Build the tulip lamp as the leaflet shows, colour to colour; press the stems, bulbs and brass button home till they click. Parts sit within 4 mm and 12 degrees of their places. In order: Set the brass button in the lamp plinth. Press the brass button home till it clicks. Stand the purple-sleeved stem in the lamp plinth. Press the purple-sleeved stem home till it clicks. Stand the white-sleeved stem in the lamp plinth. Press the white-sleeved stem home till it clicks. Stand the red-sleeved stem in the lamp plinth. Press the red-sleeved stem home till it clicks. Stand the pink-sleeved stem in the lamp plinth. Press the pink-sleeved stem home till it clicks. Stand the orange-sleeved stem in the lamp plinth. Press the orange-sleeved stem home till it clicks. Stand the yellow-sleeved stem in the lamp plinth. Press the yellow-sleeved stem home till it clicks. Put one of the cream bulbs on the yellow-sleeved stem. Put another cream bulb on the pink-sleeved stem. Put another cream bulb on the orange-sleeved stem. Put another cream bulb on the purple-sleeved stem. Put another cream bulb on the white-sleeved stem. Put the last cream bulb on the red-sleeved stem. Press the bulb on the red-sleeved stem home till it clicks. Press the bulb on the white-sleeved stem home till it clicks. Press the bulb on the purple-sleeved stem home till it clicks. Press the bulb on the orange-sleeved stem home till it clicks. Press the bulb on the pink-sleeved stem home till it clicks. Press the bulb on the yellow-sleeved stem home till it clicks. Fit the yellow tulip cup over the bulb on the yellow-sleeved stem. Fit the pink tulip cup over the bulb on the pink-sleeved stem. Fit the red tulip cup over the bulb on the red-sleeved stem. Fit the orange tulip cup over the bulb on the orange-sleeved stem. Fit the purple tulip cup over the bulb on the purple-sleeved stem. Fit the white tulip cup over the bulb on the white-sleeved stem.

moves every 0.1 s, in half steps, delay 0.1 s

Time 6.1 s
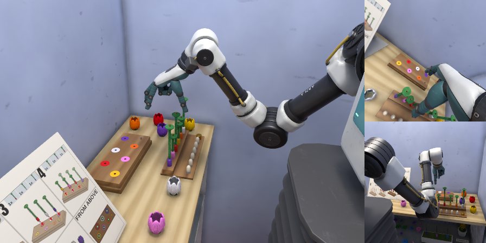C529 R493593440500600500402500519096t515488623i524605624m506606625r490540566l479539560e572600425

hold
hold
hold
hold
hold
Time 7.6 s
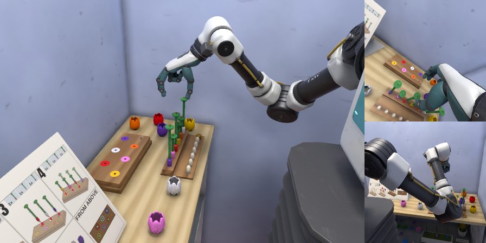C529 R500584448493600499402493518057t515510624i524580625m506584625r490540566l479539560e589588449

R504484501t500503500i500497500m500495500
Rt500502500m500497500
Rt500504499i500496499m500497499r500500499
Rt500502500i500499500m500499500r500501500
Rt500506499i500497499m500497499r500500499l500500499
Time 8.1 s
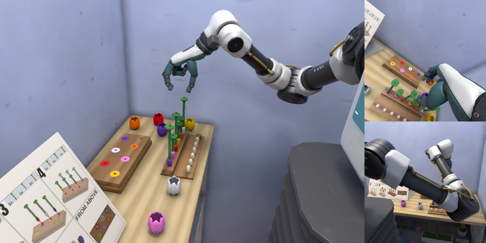C529 R502580450491600499402492518041t515519624i524574625m506575625r490540566l479539560e596580456

Rt500499500i500502500m500501500r500501500l501500500
hold
R499494494
R498494493
hold
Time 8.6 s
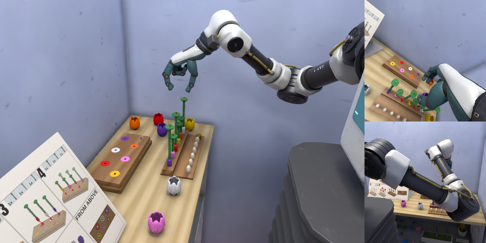C529 R502580450491600499402492518040t515520624i524574625m506574625r490541566l479539560e596580456

hold
hold
R504508501500502500500
R511522508501508498500
R521544518502516497500
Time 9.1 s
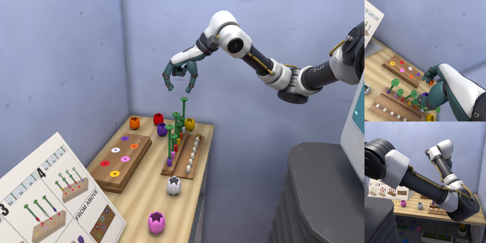C529 R502581450492600499402492519040t515519624i524574625m506574625r490541566l479539560e596580457

R529564529502524497500
R537580534502530497500
R540586540504532495500
R544588542504532495500
R542588544502532497500
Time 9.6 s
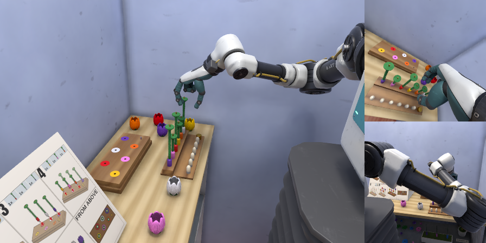C529 R511600459495600502409494541040t515519624i524574625m506575625r490541566l479539560e612574460

R543586546501532498500
R540584550501530498500
R536582556500530497500
R529582561498530499500
R512576561496526499500
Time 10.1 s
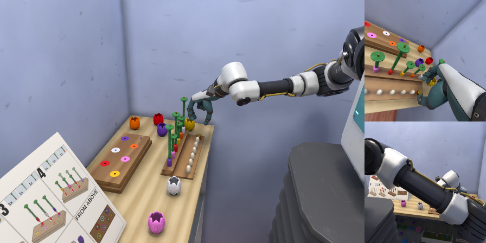C529 R522622473498600503423496564040t515519624i524574625m506575625r490541566l479539560e623574458

R498570553496522499500
R490556530495516496500
R493538510498510496500
R496516499
R500504497500502500500
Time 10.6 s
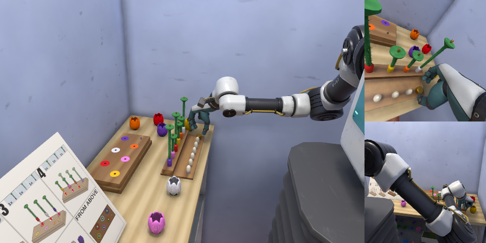C529 R522637482500600500433500575040t515519624i524574625m506575625r490541566l479539560e618590446

hold
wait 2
R498496499
hold
R497496500
R499496502
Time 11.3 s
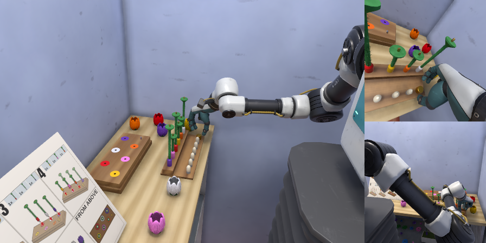C529 R522637482500600500434500575040t515519624i524574625m506575625r490541566l479539560e618591446

hold
hold
hold
R502506497t500504500i500496500m500496500
R502516497503502500500
R502522497m500496500
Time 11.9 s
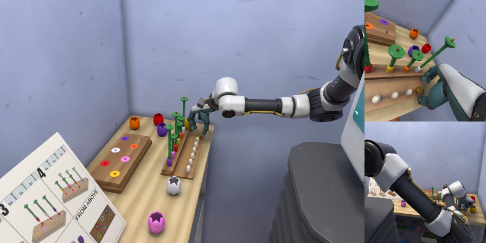C529 R522638482500600500434500575039t515520624i524574625m506574625r490541566l479539560e618591446

R500518497t500503500i500497500m500496500
R500512497t500503501i500497501m500496501
R501508498i500497500m500496500
Rt500503500i500496500m500495500
Rt500505500i500495500m500495500
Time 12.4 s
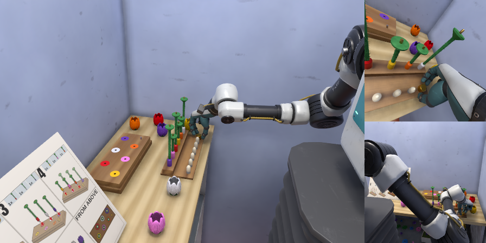C529 R522642482500600501434499576028t515525625i524568625m506567625r490541566l479539560e617594442

Rt500506500m500495500
Ri500495500m500495500
Rt500505500i500495500m500495500
Rt500501500i500495500m501500500
Rt500504499i500499499m500499499
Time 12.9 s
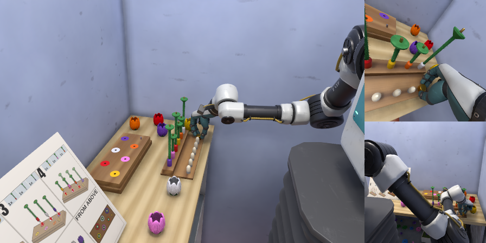C529 R523642482500600501434499576016t515531625i524562626m506561626r490541566l479539560e617594442

Rt500507498i499498499m500497498r500500498l500500498
Rt500506498i499499499r500500497
R500500497m500497499l500500497
Rt500504499r500500497
R500498497i500497499l500501498
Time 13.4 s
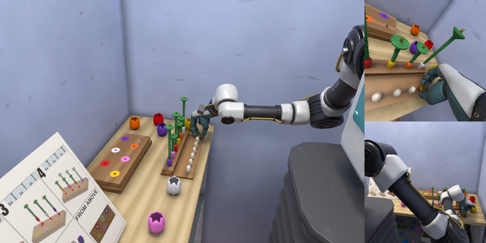C529 R523643482500600501434499576015t515532624i523562626m506561625r490541564l479539557e617594442

hold
hold
R500492497
R501482496
R500474497r500501499l500500499
R500466497500498500500
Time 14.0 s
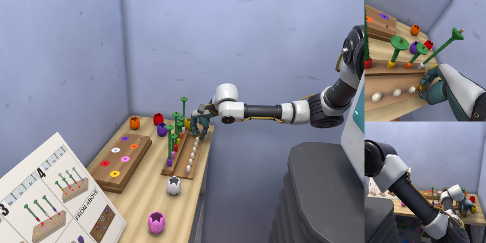C529 R523641482500600501434499576015t515531625i524562625m506561625r490541562l479540555e618594443

R502456491500492500500
R501446481500484500500t501505499r500500499
R495430456500476500500
R485418439500470500500
R466412435500466500500
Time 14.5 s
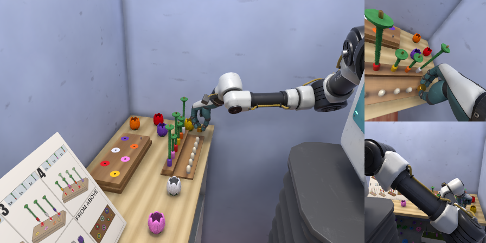C529 R523630478499600501427499569015t515531625i524561625m506561625r490541560l478540555e622582452

R445414443500464497500t500506498
R426426463498464499500r500501499l500501499
R410444481500464500500m500497499
R396472496500462500500
R388500500500460500500
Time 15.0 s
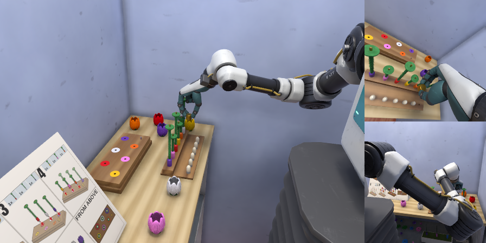C529 R509611467500600501410499543015t516532624i524562625m506561625r490542559l478541554e608586452

R387522501500460500500
R390538501500462500500
R396550500502462501500
R403556501503462502500
R420560501503464502500
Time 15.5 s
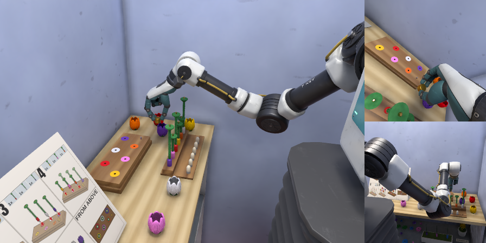C529 R480617467501600499400501510015t516532624i524562625m506561625r490542559l478541554e573594435

R438560499502466501500
R469548502502474501500
R492530501502484501500
R504514501
R504502501502498501500
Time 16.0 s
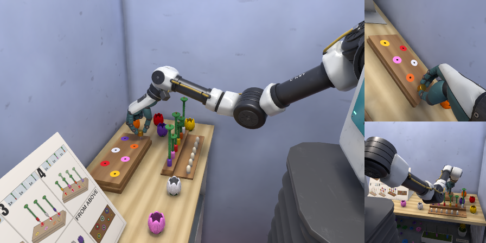C529 R466631467500600500401500484015t516532624i524562625m506561625r490542559l478541554e557588430

hold
R501496498
hold
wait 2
R504494498
hold
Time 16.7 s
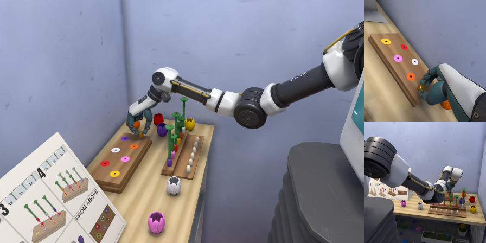C529 R467631467500600500401500483015t516532624i524562625m506561625r490542559l478541554e557588430

hold
hold
R502500501
R502504504
R502506504
R500508500
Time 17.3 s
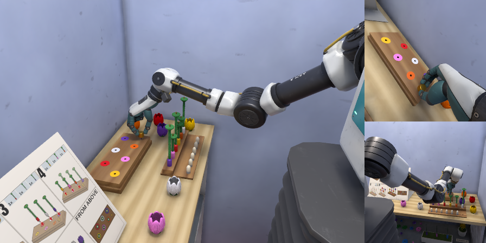C529 R467632468500600500401500483015t516532624i524562625m506561625r490542559l478541554e557587431

R501508498
R501508496
R502504497
hold
hold
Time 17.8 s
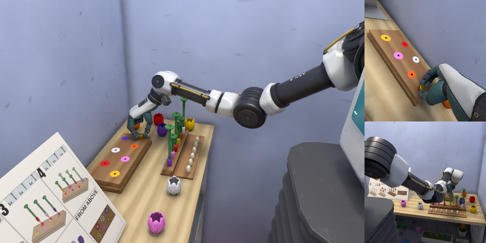C529 R467635468500600500401500483015t516532624i524562625m506561625r490542559l478541554e557587430

hold
Rt500503499i500499499m500498499
R502494497t500499500i500499500m500499500
Rt500498500i500502500m500502500
Rt500496500i500504500m500505500
Rt500493500i500508500m500509500r500499502l500500501
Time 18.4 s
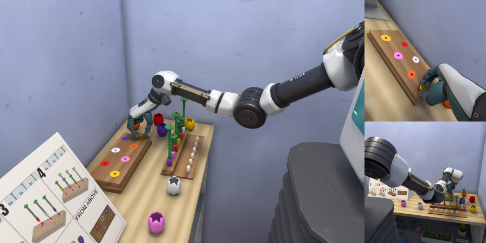C529 R467635468500600500401500483017t515530624i524562625m506561626r490542559l478541554e557588430

Rt500495500r500500502l501498503
Ri500504500m500504500r500500503
Rr500500503l501499504
R501488498l500500503
R500476497r500500502l500500502
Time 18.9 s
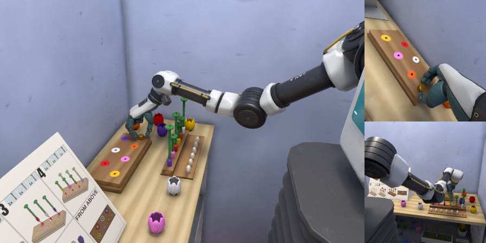C529 R467635468500600500401500483030t515524624i524570625m506570625r490542562l479539557e557588430

R489472495r500500502l500500501
R473482490l500500501
R469494487r500499501
R479504492500502500500
R492510494r500499501
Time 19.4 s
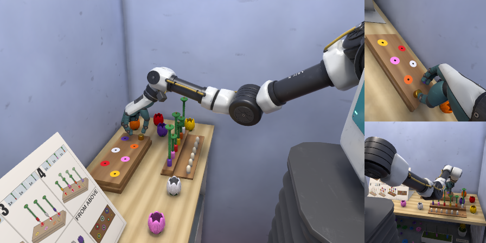C529 R462631467500600500401500483031t515524624i524570625m506570625r490541565l478539559e552584429

R502518497
R508524496
R510538493t499500500
R512548491
R513558489t499498501
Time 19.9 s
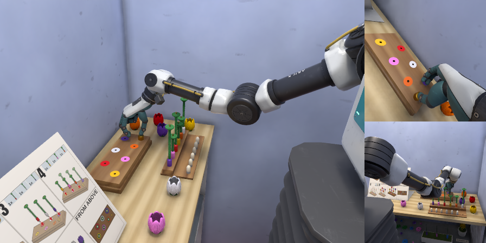C529 R461633466499600501401499484029t515526623i524570625m506570625r490540566l478539560e551583428

R510552493t500496502
R504532495t500494503
R498510499t501492504
R494488501t501491504
R499480502t501491503
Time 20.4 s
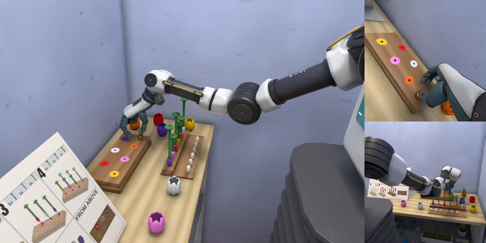C529 R462633466500600501401500484027t514528623i524570625m506570625r490540566l478539560e550583428

R503482500
Rt500501499
Rt500504498
hold
R501494498t500497499i500504500m500505500
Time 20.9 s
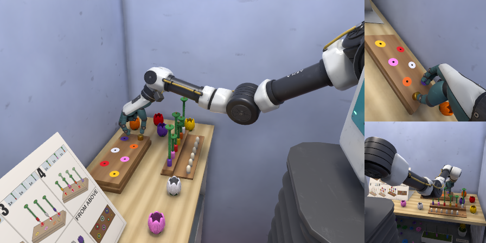C529 R461631466500600500401500484033t515522625i524570625m506570625r490540566l478539560e551584429

R500484497t500491500i500509500m500509500
R502472497
R510460490m500505500
R519454481
R536446462500498500500
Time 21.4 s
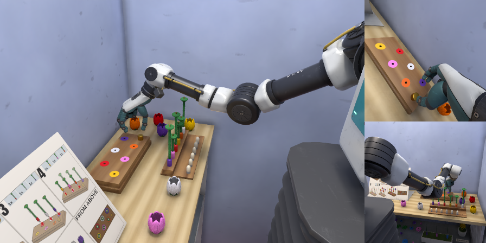C529 R462627466500600500401500484048t515515625i524578625m506578625r490540566l478539560e552584429

R550438445
R563436435500498500500
R565436431
R571438428498498499500
R569440427
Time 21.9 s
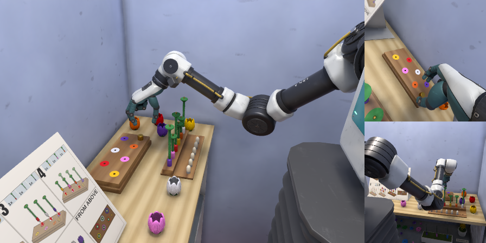C529 R474612454499600501402499483049t515515625i524579625m506579625r490540566l478539560e565594430

R569444427498498499500
R568446428
R562456436498498499500
R549468447
R532490464498498499500
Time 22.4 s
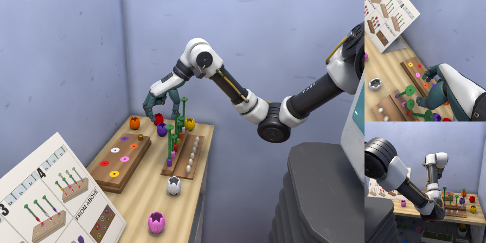C529 R491599436499600501402499482049t515515625i524579625m506579625r490540566l478539560e576599430

R515504479
R506508492
hold
hold
hold
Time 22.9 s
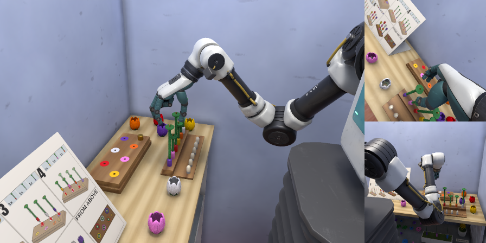C529 R496599432499600500402499481049t515515625i524579625m506579625r490540566l478539560e579601429

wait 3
R501498496
hold
R500498497
hold
hold
R500506497t500507500i500495500m500495500
R498516496501500498500
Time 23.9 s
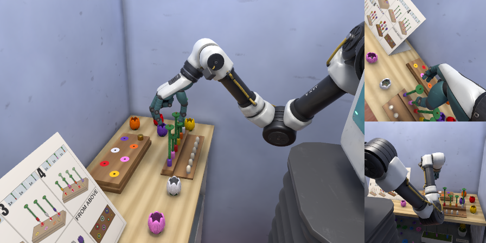C529 R496599432499600500402499481049t515515625i524579625m506579625r490540566l478539560e579601428

R500522497t500507500m500495500
R501518496t500505500i500495500m500495500
R501514496t500505500m500495500
R500508497t500505500i500496500m500495500
Rt500505500i500496500m500495500
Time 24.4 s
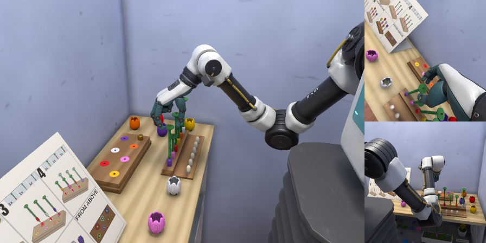C529 R495604431500600500402500481033t515524625i524571625m506571625r490540566l478539560e581603426

Rt500505500i500496500m500495500
Rt500505500i500496500m500494500
Rt500500499i500496500m500500499
Ri500496500
Ri500495500
